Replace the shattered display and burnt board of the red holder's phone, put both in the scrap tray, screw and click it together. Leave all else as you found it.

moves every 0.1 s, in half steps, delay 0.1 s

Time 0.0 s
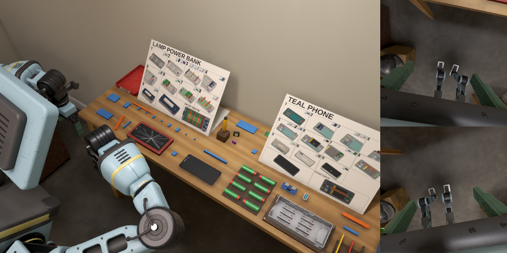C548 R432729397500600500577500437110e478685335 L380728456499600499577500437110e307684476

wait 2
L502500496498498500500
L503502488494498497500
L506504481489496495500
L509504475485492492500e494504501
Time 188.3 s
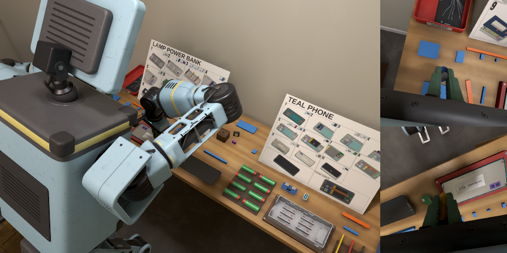C548 R462750459501600500447501585013e520663420 L401752526525590534581500442010e311698502

R500498500498616500500
R500500500498616502500e500502500
R500500498500614502500
R498500498498616500500
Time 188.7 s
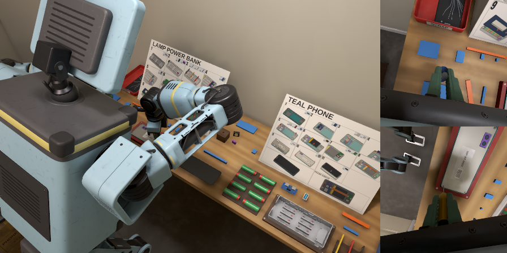C548 R463750459501600500529500596013e521663419 L401752525525590534581500441010e311697502

R498500498498616500500e500504502
R500500500500614500500
R500500500500614502500e502500498
R500500500498614502500
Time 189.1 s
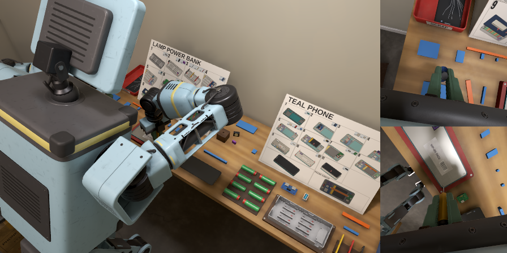C548 R462750459501600500591499541013e521664419 L401752525525591534581500441010e311698502

R500500500498616500500
R498500500500616500500e500504500
R498500502500614500500
R500500502500616502500e500502500
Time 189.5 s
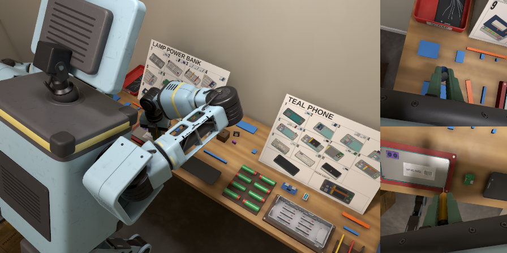C548 R462750458501600500595499468013e521665420 L401752525525590534581500441010e311698502

R500500500500616502500
R500500500500616500500
R500500500498608500500e500504500
R500504500500568502500
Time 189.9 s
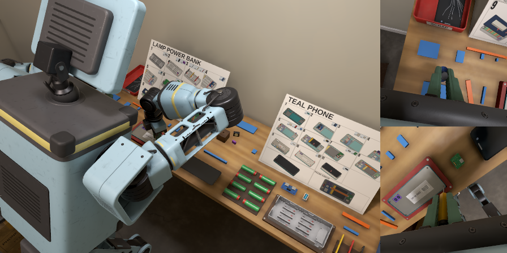C548 R462750459501600500538500407013e521666419 L401752525525591534581500441010e311698502

R500508500500516500500
R500508498500456500500
R500504500500410500500e498496502
R500504500500388500500
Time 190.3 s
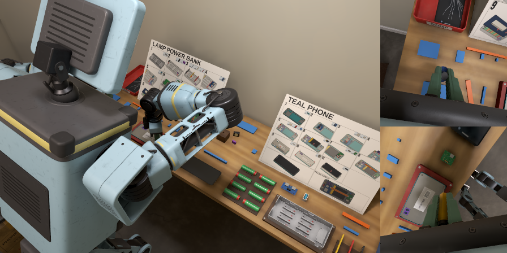C548 R462751459501600500531500405013e521666419 L401752525525590534581500441010e311698502

R500504500500384500500
R500504498502384500500e498494502
R500504498502384500500
R500504498502382498500
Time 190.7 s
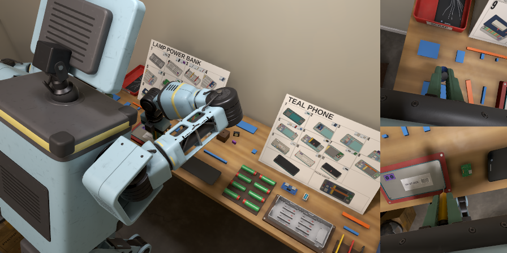C548 R462751459500600500592500460013e521665419 L401752525525591534581500441010e311698502

R500504500500382498500e496496503
R502504500500384498500
R502504500500382498500
R502504500500384498500e498494504
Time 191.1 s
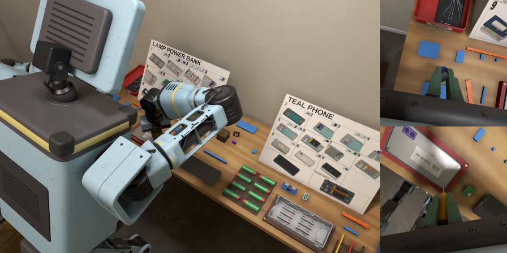C548 R462751459501600500594499534013e521664420 L401752525525590535581500442010e311697502

R502504500500384498500
R502504500500384498500
R502504500502384498500e498494502
R502504500502384498500
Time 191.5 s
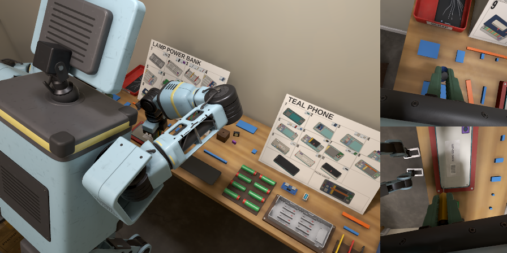C548 R462751459501600500526500597013e520663420 L401752525525591534581500441010e311698502

R502504500502384498500
R502504502500384498500e496496503
R502504502500382498500
R502504502502384498500
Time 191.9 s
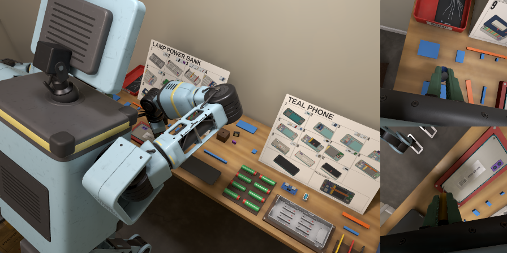C548 R462751459501600499444501583013e520662420 L401752525525590535581500442010e311698502

R502504500502384500500e498496502
R502504502502384500500
R500504502502392498500
R500504502502432498500
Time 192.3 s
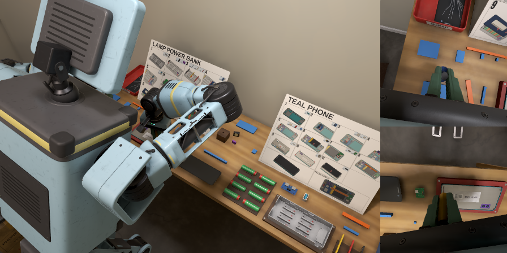C548 R462751459500600499401501512013e520662421 L401752525525591534581500441010e311698502

R500504502502474500500
hold
hold
R500500502
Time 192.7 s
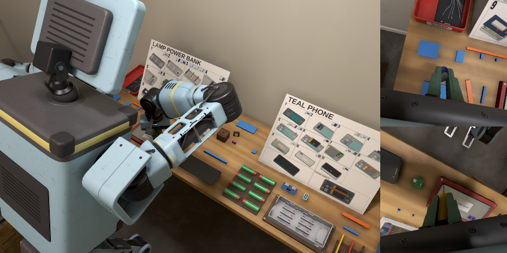C548 R462751459501600499400501492013e520662421 L401752525525590534581500441010e311698502

R500496502500508500500
R502494502500548500500e498492500
R502496500500590500500
R502498500500610500500e500494498
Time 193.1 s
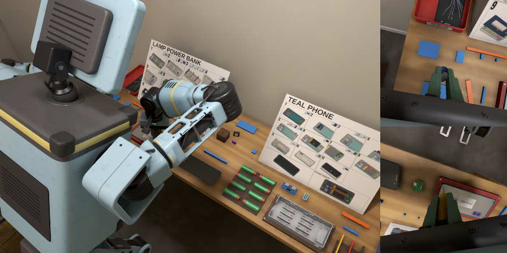C548 R462750459501600499401501516013e520661421 L401752526525590534581500442010e311698502

R500500498500614500500
R500500500500616500500
R500502498498616502500e500504500
R500500498498616502500
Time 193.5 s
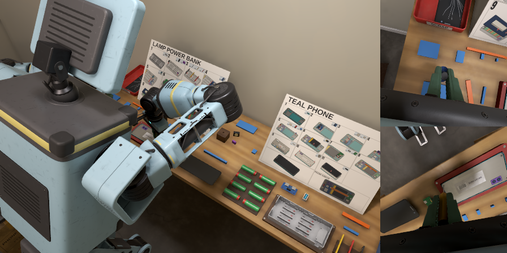C548 R462750459501600500456501590013e520661420 L401752525525591534581500441010e311698502

R500498500498614500500
R498500500498616500500e500502502
R500500500500616500500
R500500498500614500500e500500500
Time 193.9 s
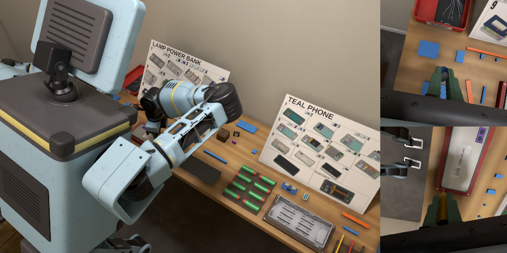C548 R462750459501600500539500592013e520662420 L401752525525591534581500441010e311698502

R500500498498614502500
R498500500498616502500e500502500
R500500500498616500500
R500500500500614500500e500500500
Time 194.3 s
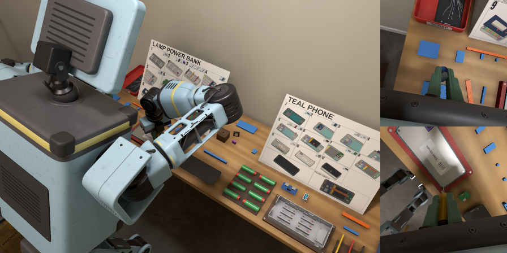C548 R462750459501600499595499531013e520662420 L401752526525590534581500442010e311698502

R498502500500616502500
R498500500500616502500e500502500
R500500500498616500500
R500500500498616500500
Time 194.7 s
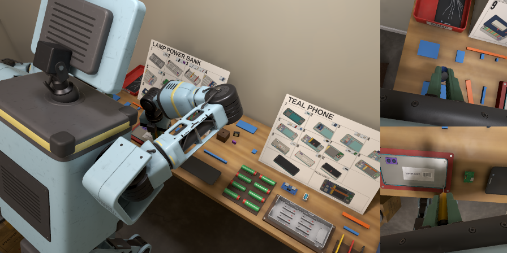C548 R462750459501600500586499449013e521663420 L401752525525591534581500441010e311698502

R500500500500616500500e500502500
R500500502500616500500
R498500502500608502500
R500504500500566502500e500504500
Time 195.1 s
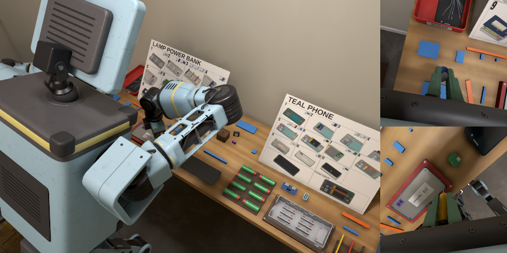C548 R462750459501600500528499404013e521664420 L401752525525590534581500441010e311698502

R500508500500516500500
R500506500500456498500
R500504500500410498500
R500504498500388500500e500496500
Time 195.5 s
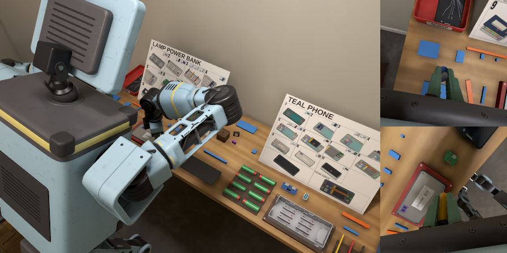C548 R462751459501600500531499405013e520664420 L401752525525590534581500441010e311698502

R500504498500384500500
R500504498500382500500e500496500
R500504498500382500500
R502504498500384500500e498496502
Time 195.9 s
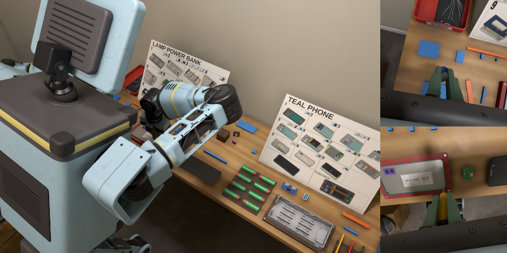C548 R462751459501600500595499470013e520663420 L401752525525590534581500441010e311698502

R502504498500382500500
R502504498500382498500
R502504498500382498500e496496503
R502504498500382498500
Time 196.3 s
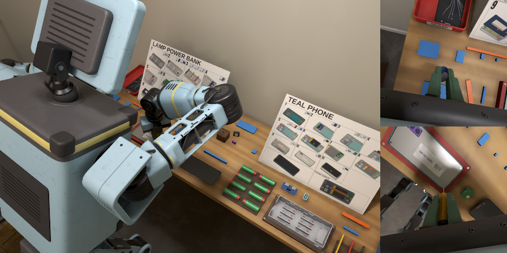C548 R462751459500600500590500543013e521663420 L401752525525591534581500441010e311698502

R502504500500382498500e496494503
R502504500500382498500
R502504500502382498500
R502504500502382498500e498498502
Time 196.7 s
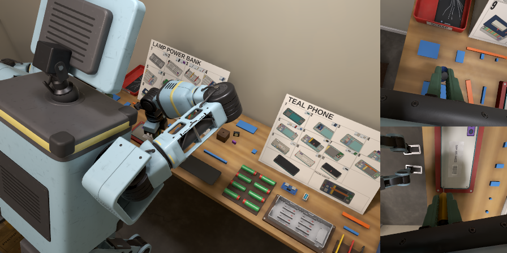C548 R462751459501600500526500596013e520662420 L401752525525590534581500441010e311698502

R502504500500382498500
R502504500500384498500e496496503
R502504500502384498500
R502504500502382500500
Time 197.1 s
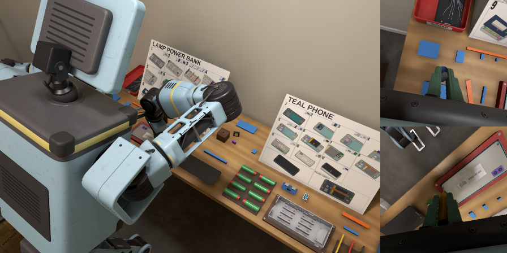C548 R462751459501600500444501583013e520661421 L401752525525590534581500441010e311698502

R502504500500382500500e498498502
R500504502500382498500
R500504502502390498500
R500504500502430500500
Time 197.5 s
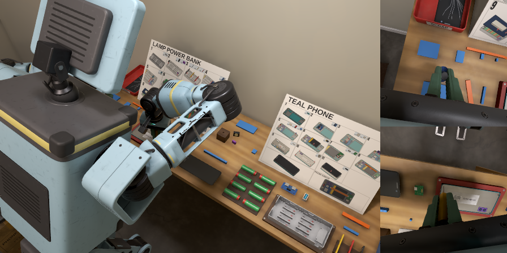C548 R462751459501600499401501512013e519661421 L401752525525590534581500441010e311698502

R502504500502474500500
hold
hold
R500498500
R500494500500506500500e496488501
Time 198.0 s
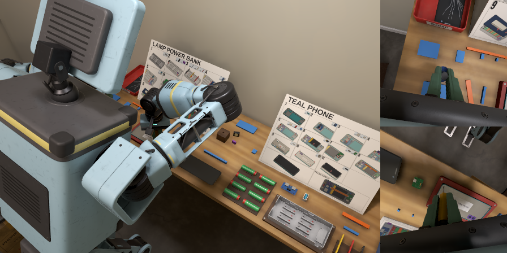C548 R462751459501600500400501492013e519661421 L401752525525591534581500441010e311698502

R502494500500546500500e498490500
R502498500500590500500
R500500500498610502500e500500500
R500500500498614502500
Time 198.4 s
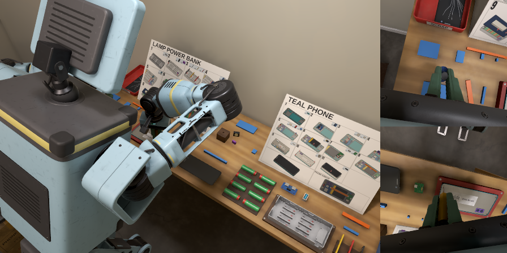C548 R462750459501600500406501535013e519660420 L401752525525591534581500441010e311698502

R502500500498616500500
R500500498498616500500e500502500
R500500500500616500500
R500500500500616500500e500498500
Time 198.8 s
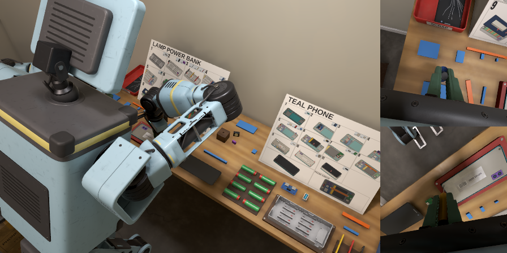C548 R462750459501600500466501594013e520660420 L401752525525590534581500441010e311697502

R500500498498614502500
R500500498498616502500e500500500
R500500500498616500500
R498500500500616500500
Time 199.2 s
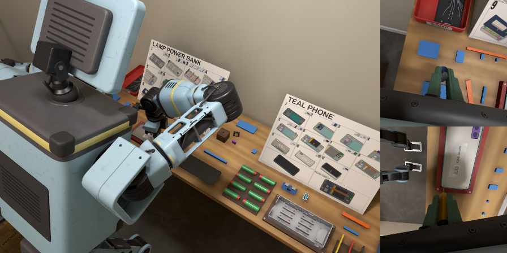C548 R463750459501600499549500587013e520661420 L401752525525591534581500441010e311698502

R498500500500614500500e500500500
R500500500498616502500
R500500500498616502500e500500500
R498500500500616500500
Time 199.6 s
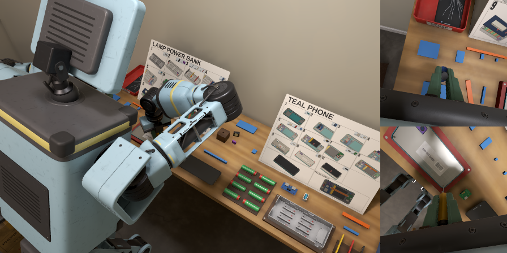C548 R462750459501600499598500520013e520661420 L401752525525590534581500442010e311698502

R498500500500614500500
R498500500500616502500e500502500
R500500500498616502500
R500500500498614500500
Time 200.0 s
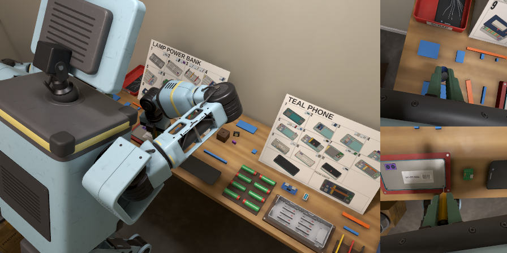C548 R462750459501600500580499439013e520662420 L401752525525591534581500441010e311698502

R500500500500616500500e500500500
R500500502500608500500
R500504502500568500500
R500508500500518500500
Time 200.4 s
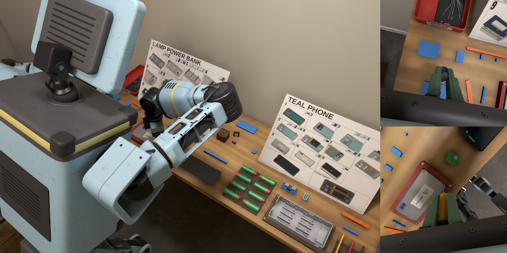C548 R462750459501600500513500401013e520662420 L401752525525590534581500441010e311698502

R500506498500456500500e498498502
R500502498500408500500
R500502498500388500500e500496500
R500504498500384500500
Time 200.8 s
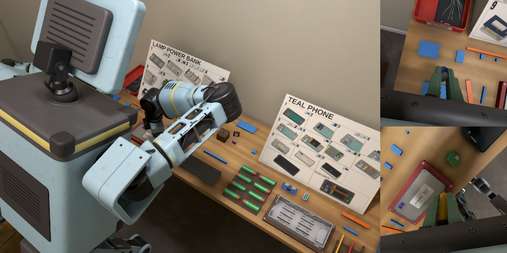C548 R462751459501600500550499414013e520662420 L401752525525591534581500441010e311698502

R500504498500384500500e498498502
R500502498500384500500
R502502500500384498500e498498502
R502504500500382498500
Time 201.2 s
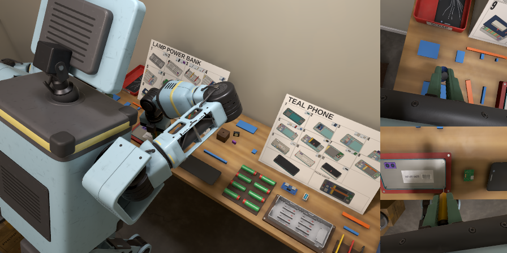C548 R462751459501600500596499471013e520661420 L401752525525590534581500442010e311698502

R502504500502384500500e496496501
R502502498502386500500
R502502498500384498500
R500502500500384498500e498500504
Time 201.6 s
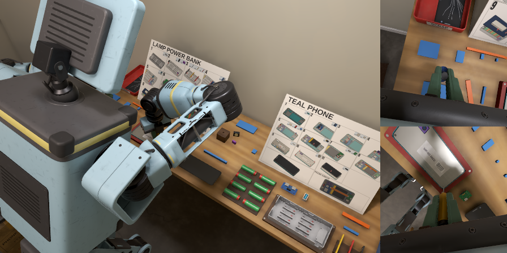C548 R462751459500600500578500562013e520661420 L401752525525590534581500441010e311697502

R502502500500386498500
R502502500502386498500e498498502
R502502500502384498500
R502502500500384498500e496496503
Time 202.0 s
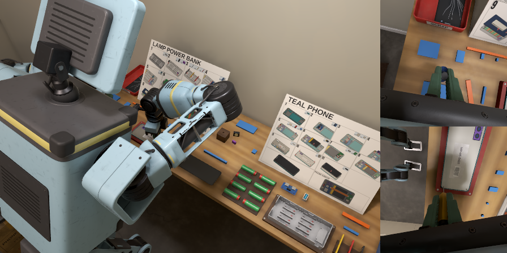C548 R462751459500600500515500599013e520661420 L401752525525591534581500441010e311698502

R502502502500386498500
R502502502502386498500e498498502
R500502502502384498500
R500502502502384498500e498498502
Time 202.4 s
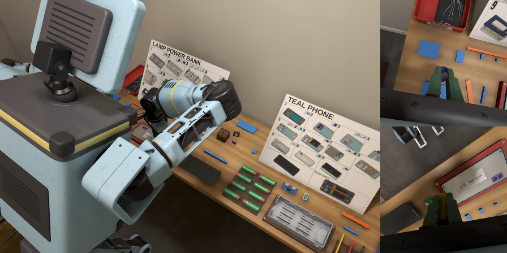C548 R462751459501600500427501569013e519660421 L401752525525591534581500441010e311698502

R500502502502386500500
R500502502502394500500e498498502
R500502500500432500500
R500502500500474498500
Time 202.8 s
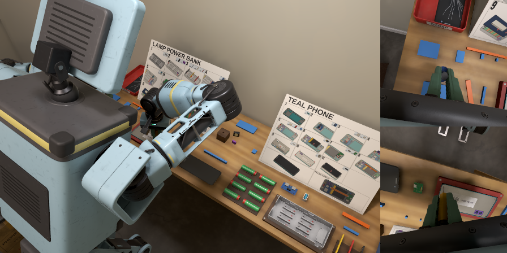C548 R462751459500600499400500496013e519660421 L401752525525591534581500441010e311698502

hold
hold
R502502500
R504498501
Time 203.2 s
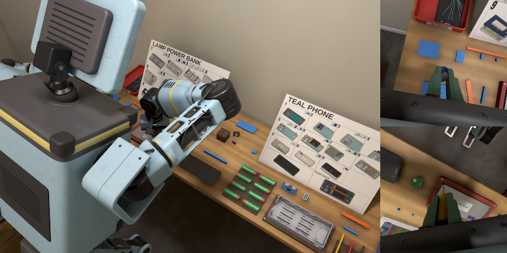C548 R462751459501600499400501491013e519660421 L401752525525591534581500441010e311698502

R504496499
R504494499
R506490499
R506484499 L502500498
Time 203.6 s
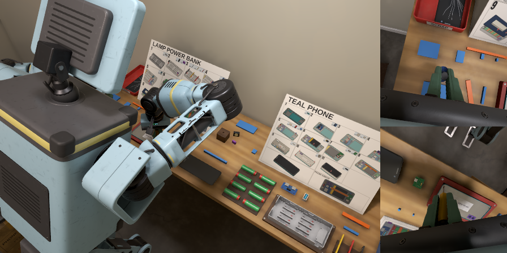C548 R463750459501600500400501491013e519659420 L401752525525591534581500441010e311698502

R511478493 L514502488
R522472485 L528502471
R548468474 L551504450
R571470465e547478429 L567506434
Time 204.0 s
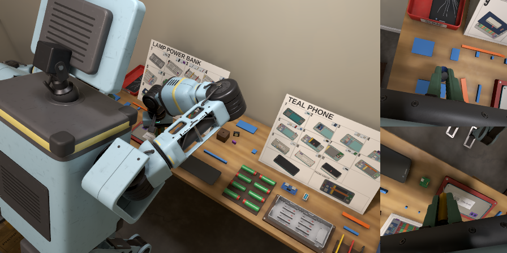C548 R468744455501600500400501491013e524655414 L407752520525590534581500441010e316703504

R592480459e553482412 L579508421
R602490460500500500500e552490404 L583508418
R608496461e547496401 L585508416
R606496461 L585508416
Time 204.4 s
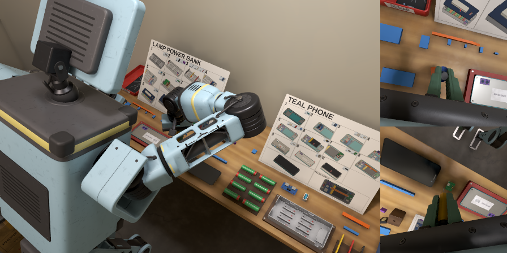C548 R489741447500600500400500491013e535653394 L424754503525590534581500442010e338718505

R608494461 L585508416e621550487
R606494461 L583508418e618540479
R600494462500500498500e522526408 L579508421e610534472
R593496465 L572512428e597528466
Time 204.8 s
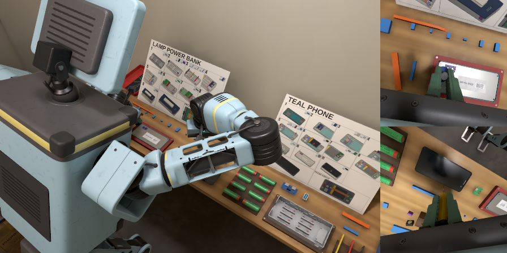C548 R512739439500600500400500491013e541656373 L442756485525590535581500442010e363727500

R572498473 L555516446
R546496484 L536518468
R521498493 L518514486500502500500
hold
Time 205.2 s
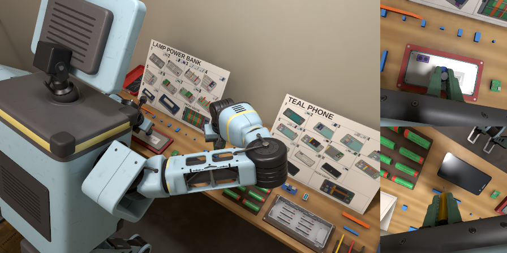C548 R523739434501600499400500491013e542659364 L451759477525590535581500441010e374730495

hold
R500500500
L500502500
L500512502
L499522504498498500500
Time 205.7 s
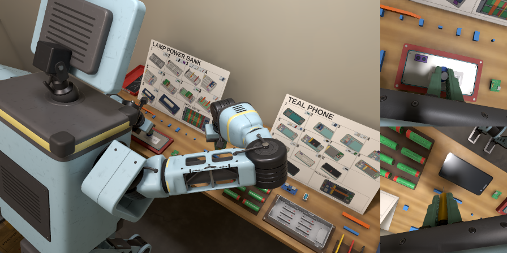C548 R523739434501600499400501491013e542658364 L451760477525590535581500441010e373731495

L499526504
L500520500
L500512498
hold
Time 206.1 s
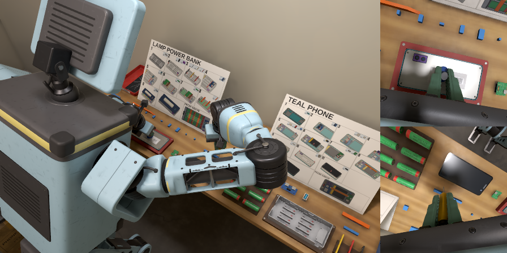C548 R523739434501600499400501491013e542658364 L451764478525591534581500442010e372732495

hold
L500500500
L500494500
L500484500
L500476498
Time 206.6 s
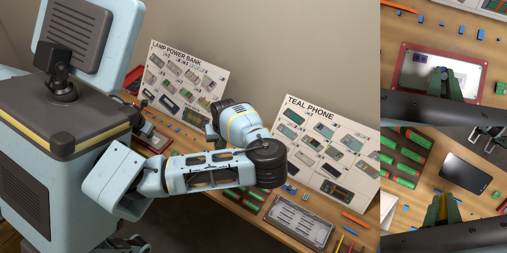C548 R523739434501600499400501491013e542659364 L451762478525591534581500442010e372731495

L500472498
L500470500
L500480500
L500494500
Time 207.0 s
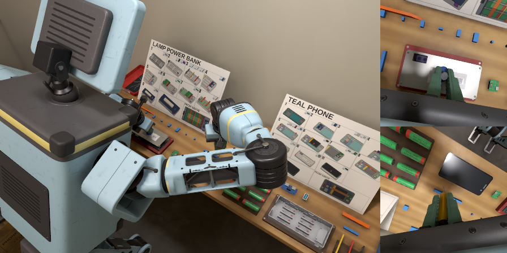C548 R523739434501600499400501491013e542658364 L451757477525591534581500442010e374730495

hold
hold
L487500510e484492512
L469500520
L449502536
